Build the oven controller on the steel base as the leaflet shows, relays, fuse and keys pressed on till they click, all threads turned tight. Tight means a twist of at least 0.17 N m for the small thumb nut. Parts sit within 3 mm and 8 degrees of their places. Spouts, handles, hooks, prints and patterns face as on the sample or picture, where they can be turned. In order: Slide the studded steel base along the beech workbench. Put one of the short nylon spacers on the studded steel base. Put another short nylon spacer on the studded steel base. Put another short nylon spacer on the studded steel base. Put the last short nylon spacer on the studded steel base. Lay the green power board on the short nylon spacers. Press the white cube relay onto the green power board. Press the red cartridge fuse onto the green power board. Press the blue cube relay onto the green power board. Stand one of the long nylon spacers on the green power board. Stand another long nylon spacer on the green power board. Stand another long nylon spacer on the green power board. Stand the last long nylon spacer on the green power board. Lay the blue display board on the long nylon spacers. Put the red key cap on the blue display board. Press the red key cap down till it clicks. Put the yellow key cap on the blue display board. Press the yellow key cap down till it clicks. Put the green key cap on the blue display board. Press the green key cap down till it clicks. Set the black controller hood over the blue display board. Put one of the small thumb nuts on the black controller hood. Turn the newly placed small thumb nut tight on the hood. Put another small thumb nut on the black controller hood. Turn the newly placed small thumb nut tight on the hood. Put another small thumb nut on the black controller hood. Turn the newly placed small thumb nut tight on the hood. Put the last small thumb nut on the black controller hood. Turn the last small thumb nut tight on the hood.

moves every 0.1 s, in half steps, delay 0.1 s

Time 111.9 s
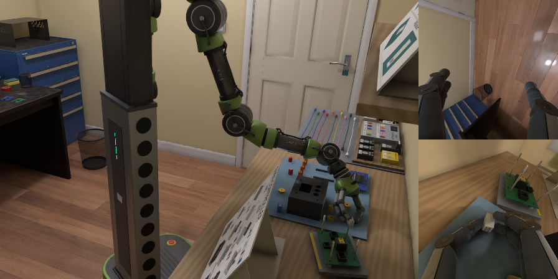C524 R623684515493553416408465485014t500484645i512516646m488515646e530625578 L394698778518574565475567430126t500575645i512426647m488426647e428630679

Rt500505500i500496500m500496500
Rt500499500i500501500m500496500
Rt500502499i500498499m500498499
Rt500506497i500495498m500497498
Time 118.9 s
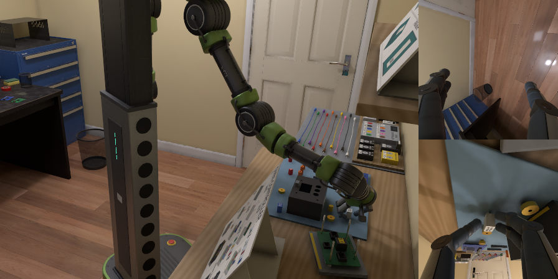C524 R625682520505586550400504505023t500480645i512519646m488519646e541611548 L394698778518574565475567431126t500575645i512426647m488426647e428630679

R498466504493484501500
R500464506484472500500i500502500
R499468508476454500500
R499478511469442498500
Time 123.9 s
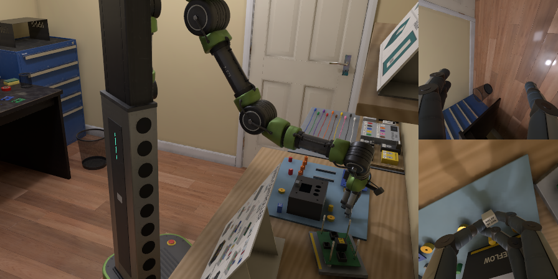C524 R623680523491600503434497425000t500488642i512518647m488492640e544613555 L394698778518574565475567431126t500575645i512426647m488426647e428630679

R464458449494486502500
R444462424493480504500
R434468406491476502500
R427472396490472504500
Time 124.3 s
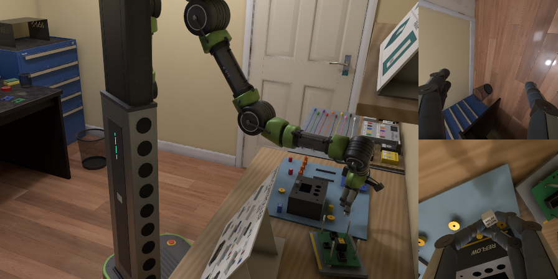C524 R617673514491600499440493420000t500488642i512518647m488492640e542612551 L394698778518574565475567431126t500575645i512426647m488426647e428630679

R425476396489472502500
R429480400490472504500t500524487i500466482
R435488414491476502500
R456500440494484502500
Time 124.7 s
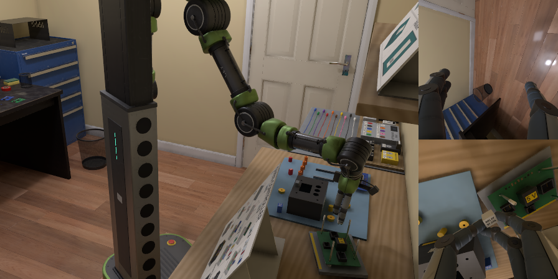C524 R605670496490599491454488412000t500488642i512518647m488492640e540610544 L394698778518574565475567431126t500575645i512426647m488426647e428630679

R474514467496492501500
R491516489
hold
hold
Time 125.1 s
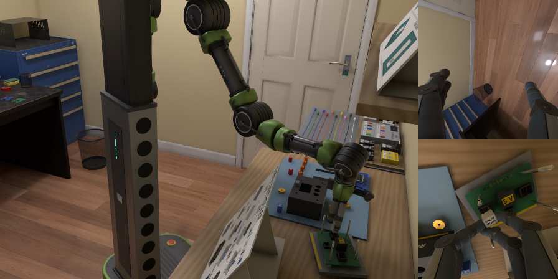C524 R600672490490599489459486410000t500488642i512518647m488492640e539610543 L394698778518574565475567431126t500575645i512426647m488426647e428630679

hold
hold
R498504501496502495500
R500512503491502492500
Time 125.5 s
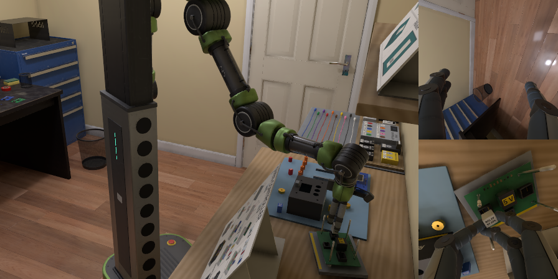C524 R601672490491599488459485410000t500488642i512518647m488492640e539610543 L394698778518574565475567431126t500575645i512426647m488426647e428630679

R500516506491502492500
R500514503493502495500
R500512503
R498512501499500498500t500524488i500466481
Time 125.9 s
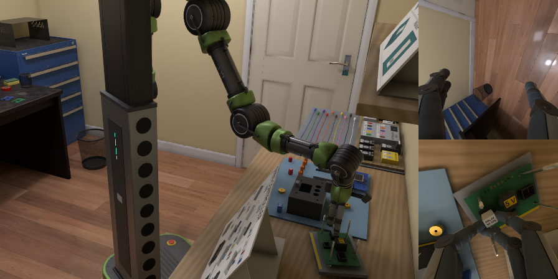C524 R601674490494598484457483411000t500488642i512518646m488492640e537612545 L394698778518574565475567431126t500575645i512426647m488426647e428630679

hold
hold
R497508500
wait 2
R498514501498500501500
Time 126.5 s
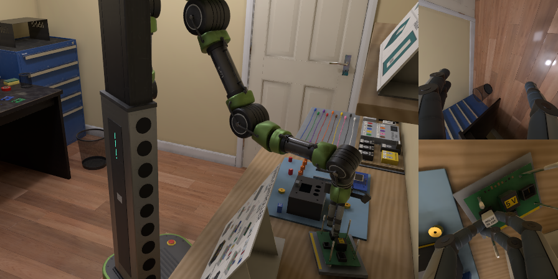C524 R601675490495598483458482411000t500488642i512518646m488491640e537613546 L394698778518574565475567430126t500575645i512426647m488426647e428630679

R500520503496500501500
R498526504496500501500
R498530504496500501500
hold
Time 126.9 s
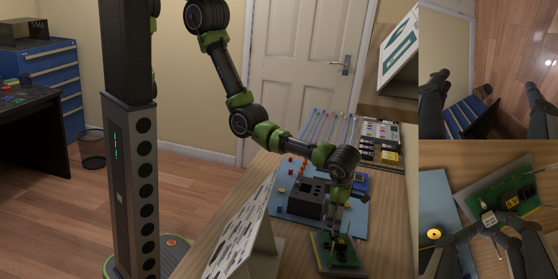C524 R601676491495598480457480412000t500488642i512518645m488491640e537613547 L394698778518574565475567430126t500575645i512426647m488426647e428630679

Rt500528483i500471487
hold
hold
R497524500
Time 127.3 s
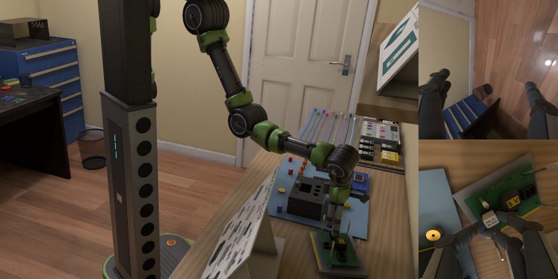C524 R601676491495598479457478412000t500490641i512519645m488491640e536614548 L394698779518574565475567430126t500575645i512426647m488426647e428630679

Rt500525485
R497518497507500502500
R496516495511500501500
hold
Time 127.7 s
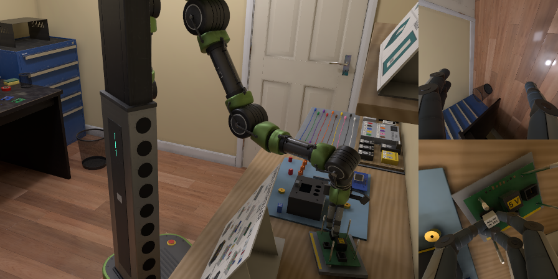C524 R601677491495598481457480412000t500490640i512520646m488492640e537613547 L394698778518574565475567430126t500575645i512426647m488426647e428630679

hold
hold
R499512498
R497508500t500519490i500476491m500490494
R497504500t500507497i500491498m500496498
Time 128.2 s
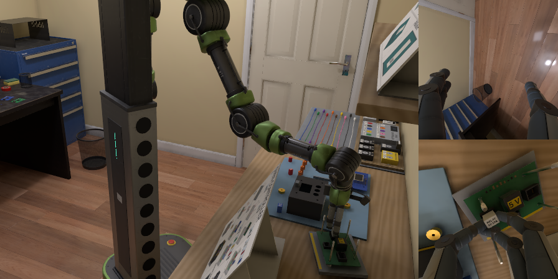C524 R601677491495598483457482411000t500490641i512520646m488492640e537613546 L394698778518574565475567430126t500575645i512426647m488426647e428630679

R498502501t500499500i500501500m500501500
R498502501t500499500i500502500m500502500
Rt500498500i500503500m500503500
Ri500502500m500504500
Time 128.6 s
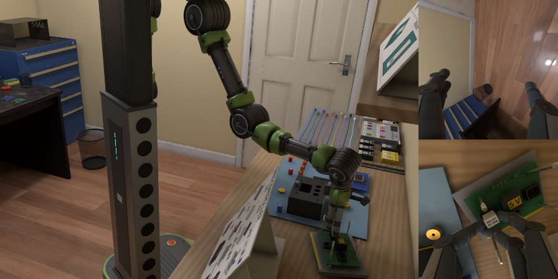C524 R601677491494598483457483411004t500487642i512523646m488494640e537613546 L394698778518574565475567431126t500575645i512426647m488426647e428630679

Rt500501499i500502500
hold
Rt500501500m500504502
Rt500496503i500498500m500517505
R499496498t500491504i500499500m500524506
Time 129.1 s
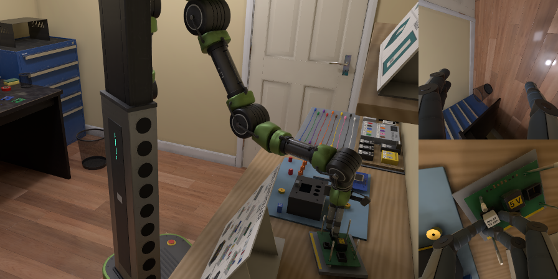C524 R601677491494598484457483411008t500487642i512525646m488500642e537613546 L394698778518574565475567431126t500575645i512426647m488426647e428630679

R497486500t500486503i500504500m500527504
R497474500t500488502m500519502
R498450501t500492501i500503500m500511501
R498432501i500501500
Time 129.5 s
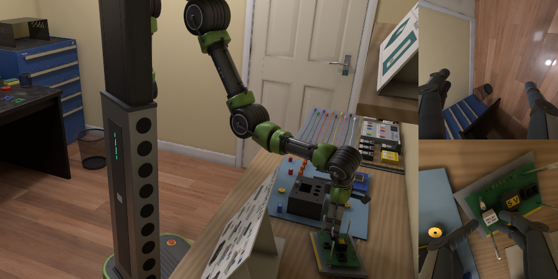C524 R601673491494598484457483411037t500473645i512528646m488526646e537613546 L394698778518574565475567431126t500575645i512426647m488426647e428630679

R498428501
R497438500t500499500
R497460500m500501500
hold
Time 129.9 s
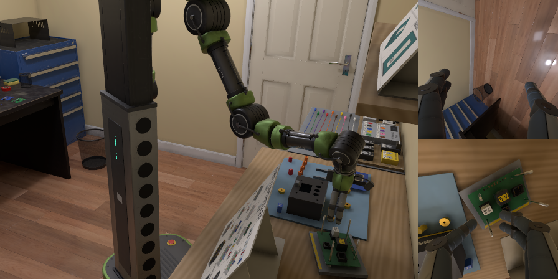C524 R601662491494598483457483411039t500471645i512528646m488527646e537613546 L394698778518574565475567431126t500575645i512426647m488426647e428630679

hold
hold
R498498501
R498488501e500490500 L498490501e500490500
R498472501e500474500 L498474501e500474500
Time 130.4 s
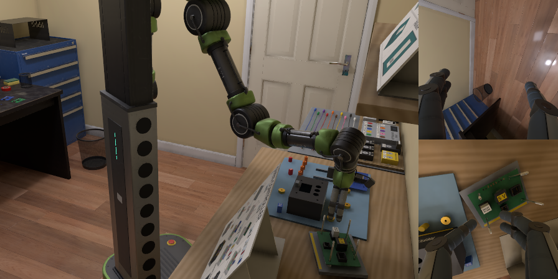C524 R601662491494598484457483411039t500471645i512528646m488528646e537612546 L394697778518574565475567431126t500575645i512426647m488426647e428630679

R498454501e500458500 L498454501e500458500
R497442500e500450500 L497444500e502450499
R497440500e500448500 L497442500e502448499
R497446500e500448500 L499448498e500448500
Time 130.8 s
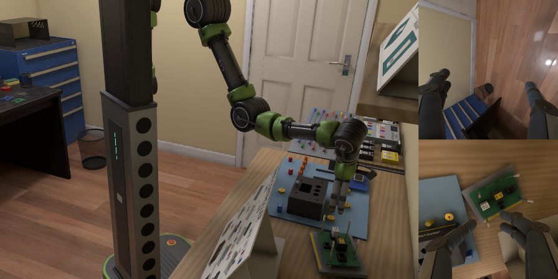C524 R601653491494598484457483411039t500471645i512528646m488528646e537604546 L394688778518574565475567431126t500575645i512426647m488426647e428622679

R498462501e500454500 L499464498e498454501
hold
L498496501
hold
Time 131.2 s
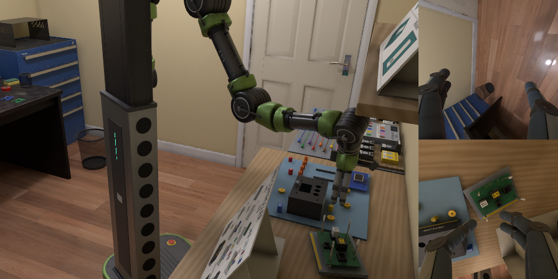C524 R601648491494598484457483411039t500471645i512528646m488528646e537599546 L394684778518574565475567430126t500575645i512426647m488426647e428616679

hold
hold
R496500514t500503500i500497500m500497500
R494506532502502499500t500510500i500490500m500490500
R490514565502504499500t500509498i500493499m500494499
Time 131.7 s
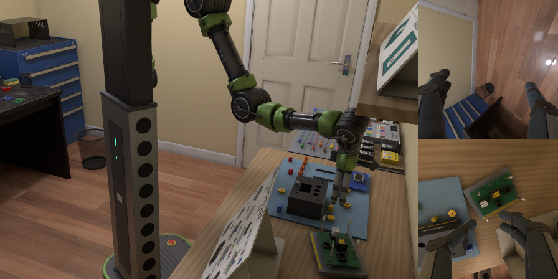C524 R601648492494598484457483411037t500473645i512526646m488526646e536600547 L394684778518574565475567431126t500575645i512426647m488426647e428616679

R488520593502506496500t500502500i500498500m500498500
R484524615502506496500t500501500i500498500m500499500
R483526626503506495500t500514495i500488497m500488497
R483528629505506496500t500502500i500498500m500498500
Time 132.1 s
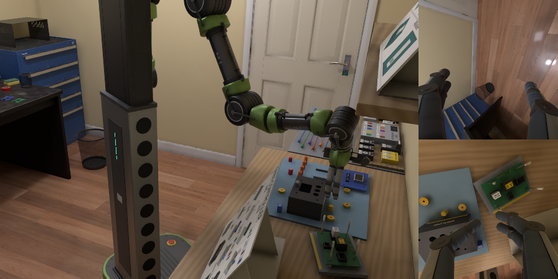C524 R599652507496599485454484412025t500479645i512520646m488521646e529608559 L394684778518574565475567431126t500575645i512426647m488426647e428616679

R483528629505506496500t500505499i500495499m500495499
R482528628505506496500t500514495i500488496m500488496
R482528628505506496500t500502500i500498500m500498500
R485528628505506496500t500493503i500505502m500504502
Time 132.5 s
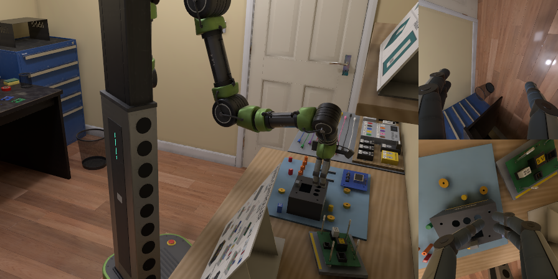C524 R597657530497599487451487414001t500492641i512510644m488510643e518613572 L394684778518574565475567430126t500575645i512426647m488426647e428616679

R485530628503506495500
R483530629503506495500m500505502
R483530629503508495500
R483528629505508496500
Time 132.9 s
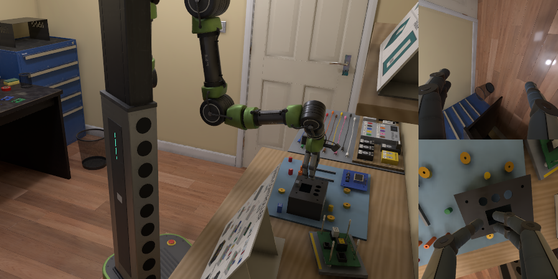C524 R594662553500599488447490416018t500482645i512517646m488517646e506616582 L394684778518574565475567430126t500575645i512426647m488426647e428616679

R483528626505506496500 L499500498
R483528626505506493500
R485530625505506493500
R485532619503506495500
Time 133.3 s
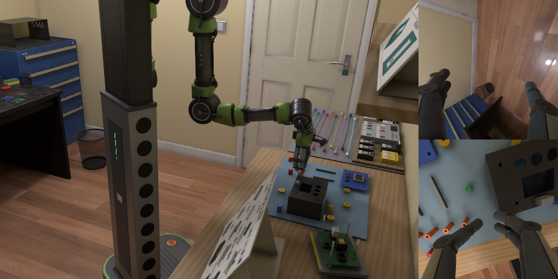C524 R592667575502599490444493418018t500482645i512517646m488517647e496616586 L394684778518574565475567430126t500575645i512426647m488426647e428616679

R486534605505506496500
R490534573
R493532541
R499522514
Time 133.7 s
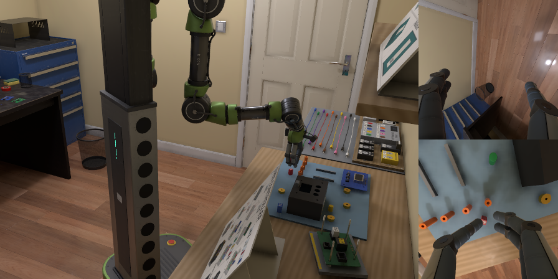C524 R590673592503600491441495420018t500482645i512517646m488517647e491616585 L394684778518574565475567430126t500575645i512426647m488426647e428616679

hold
hold
R499500498
hold
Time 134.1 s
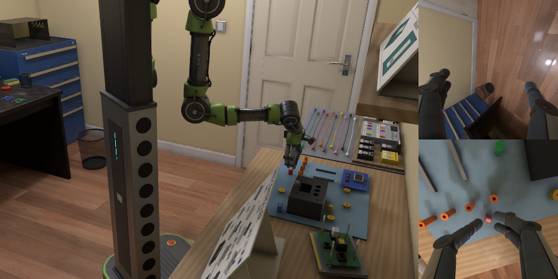C524 R590675594504600492441496420018t500482645i512517646m488517647e491616585 L394684778518574565475567430126t500575645i512426647m488426647e428616679

hold
hold
R499498496
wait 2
R500500497
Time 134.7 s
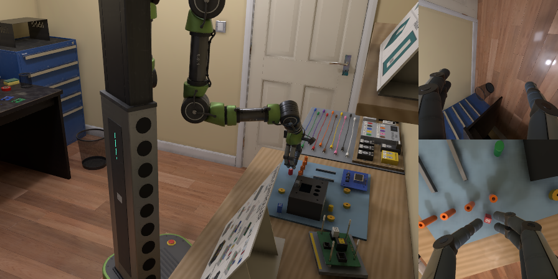C524 R590675593504600492441496420018t500482645i512517646m488517647e491616585 L394684778518574565475567430126t500575645i512426647m488426647e428616679

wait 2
R500516500500494500500
R500532500500488500500
R500540500
R500536500
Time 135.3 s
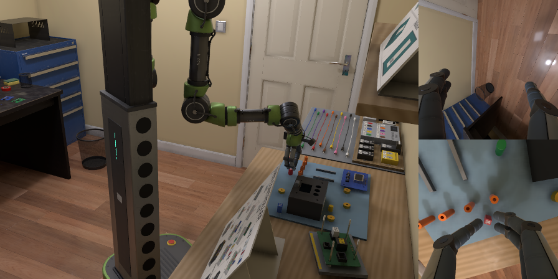C524 R590679593504600492444496417018t500482645i512517646m488517647e492616585 L394684778518574565475567430126t500575645i512426647m488426647e428616679

R499522498502498499500
hold
hold
Rt500504500i500496500m500496500
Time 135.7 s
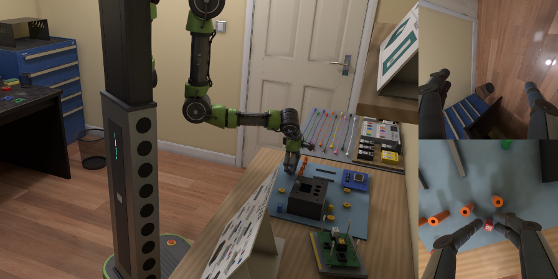C524 R590682593505600493445496416018t500482645i512517646m488517647e492616585 L394684778518574565475567430126t500575645i512426647m488426647e428616679

Rm500495500
Rt500504500i500495500m500495500
Rt500504500i500495500m500495500
Rt500504500i500495500m500495500
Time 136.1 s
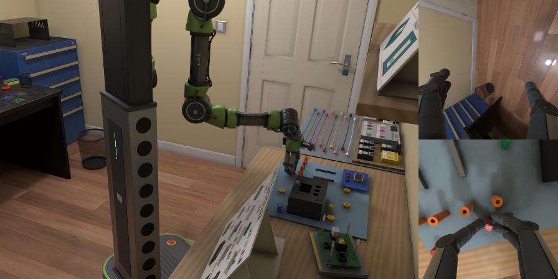C524 R590682593505600493445496416010t500485645i512513646m488513647e492616585 L394684778518574565475567430126t500575645i512426647m488426647e428616679

Rt500499500i500495500m500499500
Rt500499500i500495500m500500499
Ri500495500
Rt500507497i500497498m500493497
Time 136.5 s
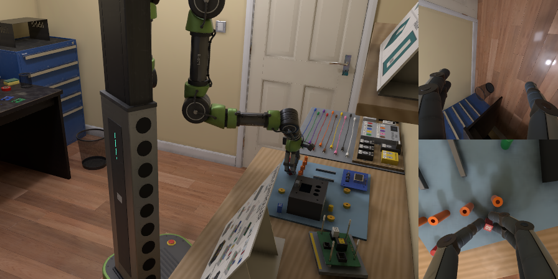C524 R590682593505600493445496416008t500485646i512507647m488513647e492616585 L394684778518574565475567430126t500575645i512426647m488426647e428616679

Rt500519492i500489494m500484494
Rt500527484i500482489m500476489
Rt500527484i500483490m500473487
Rt500523487m500470485
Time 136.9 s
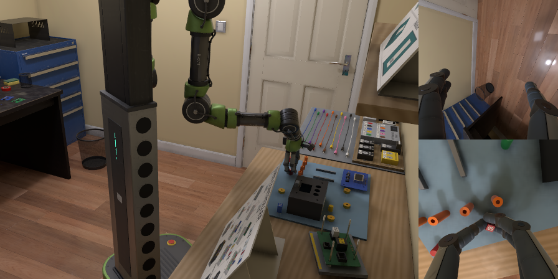C524 R590682593505600493445496416000t500492643i512498642m488514648e492616585 L394684778518574565475567430126t500575645i512426647m488426647e428616679

Rt500521489i500489494m500469484
Rm500469483
Rt500521488
hold
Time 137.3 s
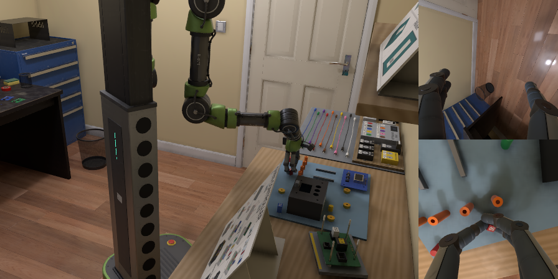C524 R590682593505600493445496416000t500492643i512497641m488514648e492616585 L394684778518574565475567430126t500575645i512426647m488426647e428616679

hold
R500486500
R500466500
R500436497500498500500
R499412493500494500500t500521489m500468483
